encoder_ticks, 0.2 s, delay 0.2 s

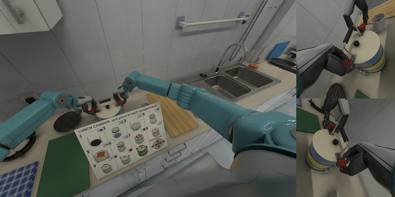R joints 64 19 -66 64 60 -53 0, 605 -86 184, 0 0 -100, 78 62 0, 18, tips 12 30 124, 24 64 125, 6 63 123. L joints 67 21 -70 62 65 -50 -2, 610 96 184, 0 0 -100, -77 63 0, 15, tips 26 -32 123, 23 -64 125, 6 -61 124. Torso joints 436. Base. Head -26 45. Camera 105 -36 683, 64 -31 -70, -44 -90 0
2782,2269,1298,2772,2736,1445,2048,18,12,30,124,24,64,125,6,63,123,2808,2286,1251,2756,2790,1476,2026,15,26,-32,123,23,-64,125,6,-61,124,436,0,0,2048,1754,2558

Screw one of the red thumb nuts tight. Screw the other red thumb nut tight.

2782,2268,1298,2772,2735,1446,2049,18,12,29,124,24,65,125,6,64,123,2809,2286,1253,2754,2803,1473,2003,14,25,-31,123,23,-65,125,5,-62,124,436,0,0,2048,1755,2558
